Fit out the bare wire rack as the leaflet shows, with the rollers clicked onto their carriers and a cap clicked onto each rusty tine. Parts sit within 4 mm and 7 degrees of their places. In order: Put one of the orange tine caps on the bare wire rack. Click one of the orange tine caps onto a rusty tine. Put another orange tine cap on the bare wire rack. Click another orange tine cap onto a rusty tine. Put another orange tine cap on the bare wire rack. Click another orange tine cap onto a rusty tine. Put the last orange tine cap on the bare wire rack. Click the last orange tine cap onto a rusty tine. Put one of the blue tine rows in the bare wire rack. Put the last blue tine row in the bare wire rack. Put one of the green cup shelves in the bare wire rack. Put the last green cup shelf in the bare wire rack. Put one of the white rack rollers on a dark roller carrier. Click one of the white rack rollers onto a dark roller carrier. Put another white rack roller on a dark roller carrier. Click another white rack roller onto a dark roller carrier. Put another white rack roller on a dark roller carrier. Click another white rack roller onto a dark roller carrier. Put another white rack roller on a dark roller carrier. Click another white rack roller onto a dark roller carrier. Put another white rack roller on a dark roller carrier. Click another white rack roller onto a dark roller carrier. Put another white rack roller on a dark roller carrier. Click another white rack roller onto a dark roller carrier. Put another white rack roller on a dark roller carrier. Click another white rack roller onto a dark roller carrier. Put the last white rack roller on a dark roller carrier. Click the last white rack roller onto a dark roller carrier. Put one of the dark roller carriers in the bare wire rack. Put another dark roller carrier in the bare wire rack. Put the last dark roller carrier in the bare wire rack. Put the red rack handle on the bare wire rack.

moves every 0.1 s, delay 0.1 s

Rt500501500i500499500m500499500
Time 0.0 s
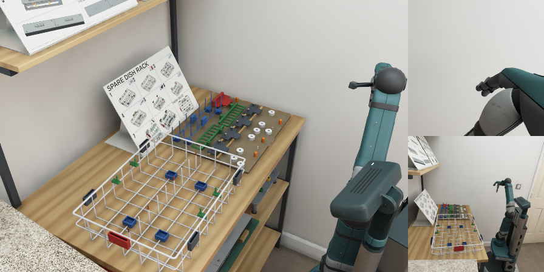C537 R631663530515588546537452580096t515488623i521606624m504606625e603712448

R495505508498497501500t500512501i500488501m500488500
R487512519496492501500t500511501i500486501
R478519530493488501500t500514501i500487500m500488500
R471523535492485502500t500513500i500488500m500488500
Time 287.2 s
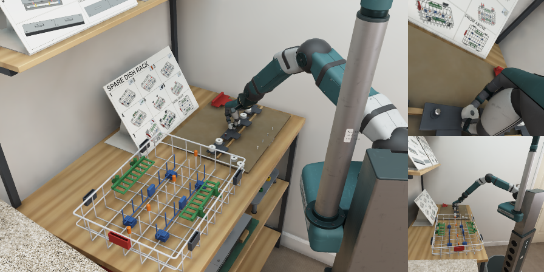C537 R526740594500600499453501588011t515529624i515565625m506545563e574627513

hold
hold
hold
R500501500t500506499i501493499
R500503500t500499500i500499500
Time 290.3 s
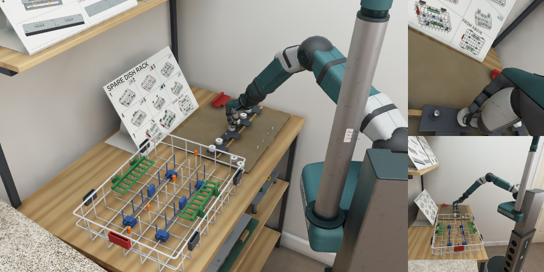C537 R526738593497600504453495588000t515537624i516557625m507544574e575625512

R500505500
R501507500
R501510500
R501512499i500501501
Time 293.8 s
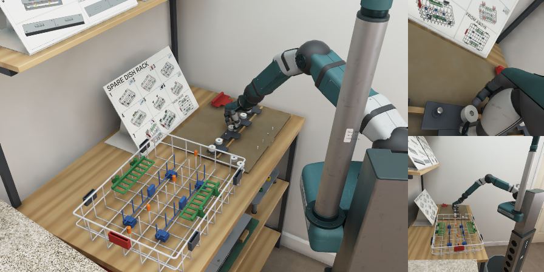C537 R526741594499600500453500588019t515523625i515571625m507544574e574629514

Rt500507500i500495500
Rt500506500i500494500
Rt501503499i501497499
Rt501506498i501493498m500500498
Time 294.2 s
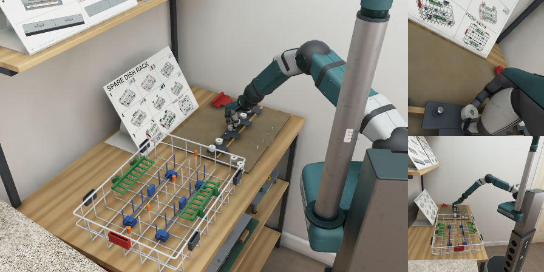C537 R526741594499600500453500588011t515529625i515567626m507544574e574629514

Rt501510497i501490497m500500497
Rt501511496i501490497m500500497
Rt501511497i502489497m500500497
Rm500500497
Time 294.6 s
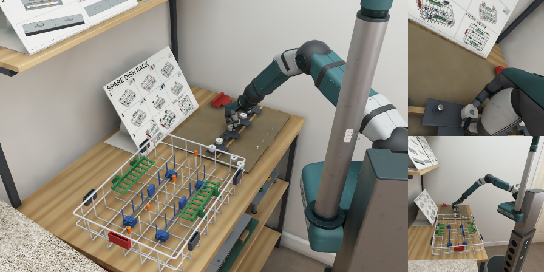C537 R526741594499600500453500588010t515530624i515565625m507544571e574629514

Rm500500497
Rm500500497
R500498500
R500496500m500500497
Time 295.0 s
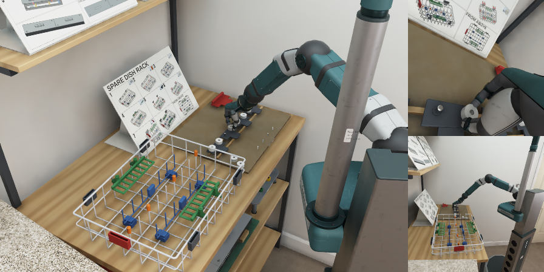C537 R526741594499600500453500588010t515530624i516565625m507544567e574629514

R500495500
R500494500m500500497
R500495500
hold
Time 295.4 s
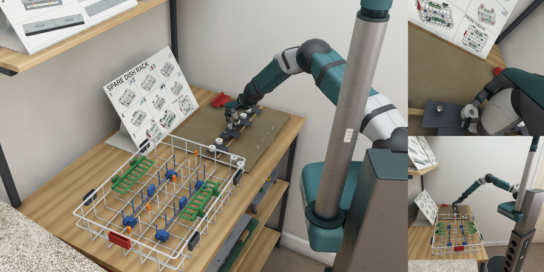C537 R526739594499600500453500588010t515530624i516565625m507544564e574628513

Rm500501499
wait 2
R500504500
R500507500
R500507499
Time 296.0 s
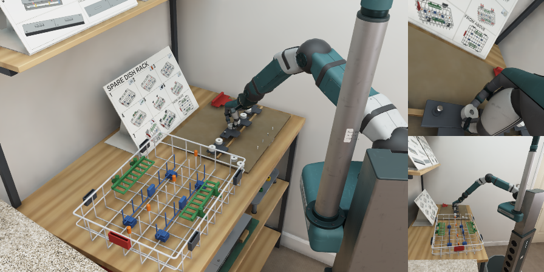C537 R526740594499600500453500588010t515530624i516565625m507545563e574628513

hold
hold
R501499500
hold
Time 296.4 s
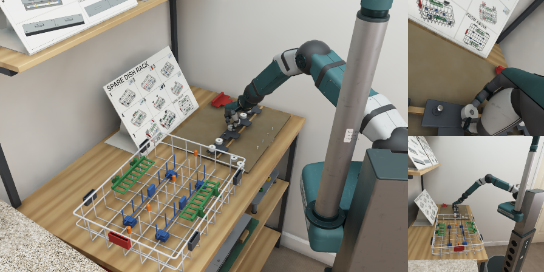C537 R526741594499600500453500588010t515530624i516565625m507545563e574629514

hold
Ri501490498
Rt500505499i500495499
Rt500499500i500501500
Rt500497500i500502500
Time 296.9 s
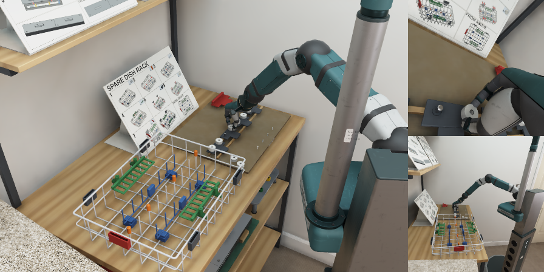C537 R526741594499600500453500588010t515530624i515566625m507545563e574629514

Rt500496500i500504500
Rt500493500i500505500m500499503
Rt500495500i500503500m500499506
R500500500
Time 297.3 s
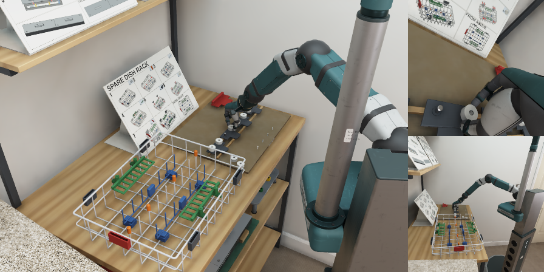C537 R526741594499600500453500588017t515525624i515570626m507545564e574629514

Rm499500506
Rm499500505
Rm500500505
Rm500500502
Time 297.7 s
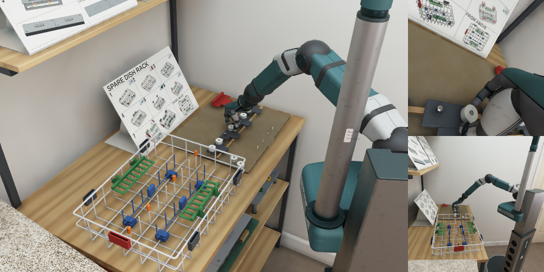C537 R526741594499600500453500588020t515522624i515571626m506544571e574629514

Rm500500502
Rm500500501
R499492497
R496479493500499500500
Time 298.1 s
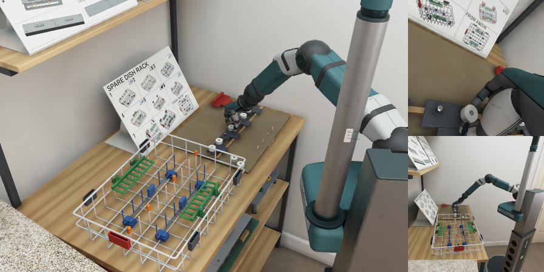C537 R526741594499600500453500588020t515522624i515571626m506544574e574629514

R491473482500497500500
R485477466500495499500
R480482455500493499500
R480484452500492500500
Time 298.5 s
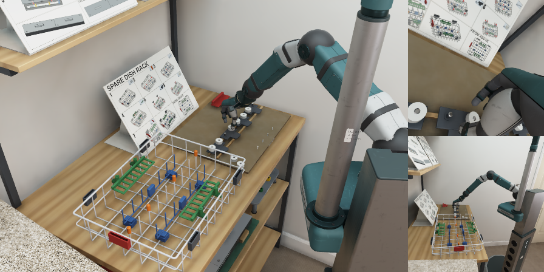C537 R522732584499600500448500586020t515522624i515571626m506544574e573619509

R482484451499492500500
R483484450499493500500
R484484450499492500500
R486484449500492500500
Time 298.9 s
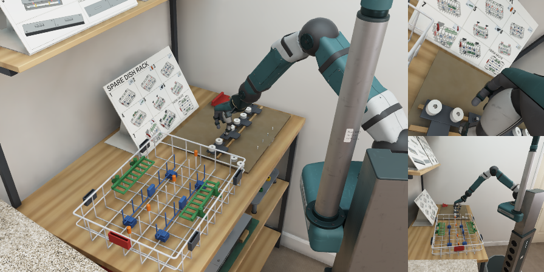C537 R515725564499600500440499580020t515522624i515571626m506544574e571608499

R488485448500492500500
R489486447499492499500
R489488447499491499500
R489490447499491500500
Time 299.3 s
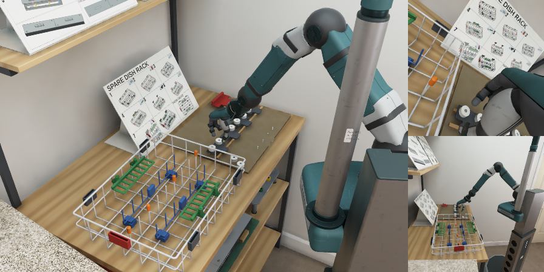C537 R510719544500600500431499572020t515522624i515571626m506544574e570598488

R490493446500491500500
R491495445500490500500
R492497445500490500500
R494499444499490500500
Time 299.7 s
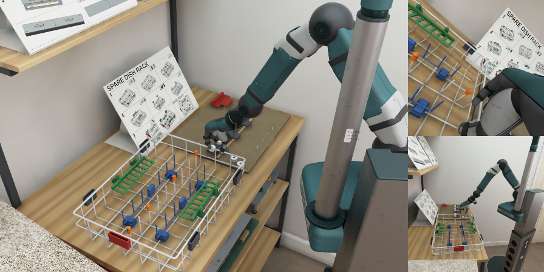C537 R507716522499600501421499562020t515522624i515571626m506544574e570591478

R496500445499490499500
R498500446499490500500
R499500451500490500500
R501500458500492500500
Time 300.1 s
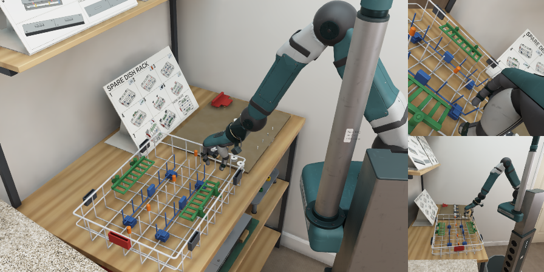C537 R506716501500600501413499550020t515522624i515571626m506544574e570587469

R501500471499495500500
R500500486499498500500
hold
hold
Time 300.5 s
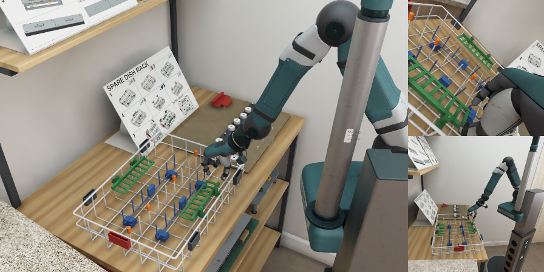C537 R506716491499600500410499544020t515522624i515571626m506544574e570585464

hold
R500500499
B501500499
B508500495
B521500486
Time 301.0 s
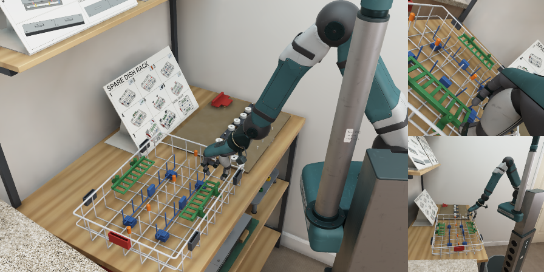C537 R506716491500600500410500544020t515522624i515571626m506544574e570585464

B536499476
R501501504 B548499468
B557498463
B562498459
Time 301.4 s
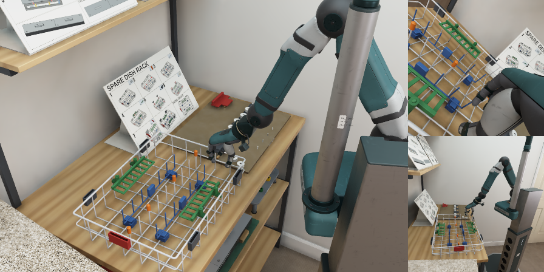C537 R512716511500600500413500550020t515522624i515571626m506544574e574585479

B565498456
B563498458
B558498460
B550498466
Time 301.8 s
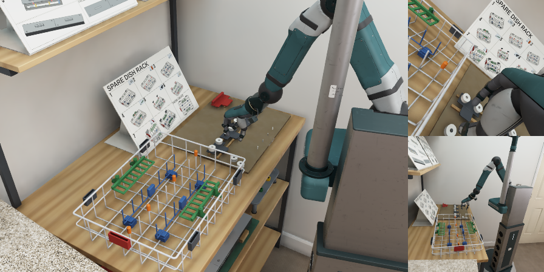C537 R526717548500600500420500560020t515522624i515571626m506544574e584585509

B538499474
B524499484
R499499498
hold
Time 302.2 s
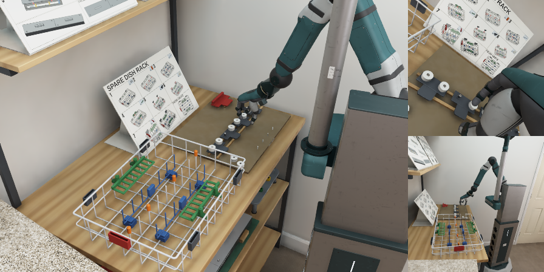C537 R538717571500600500425500566020t515522624i515571626m506544574e592585527

hold
hold
hold
hold
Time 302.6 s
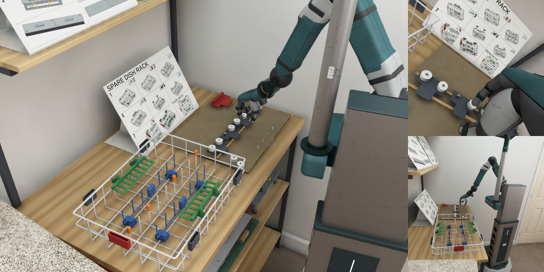C537 R538716571500600500425500566020t515522624i515571626m506544574e592585528

hold
R495509491500497500500
R489519482500495500500
R484528475500493500500
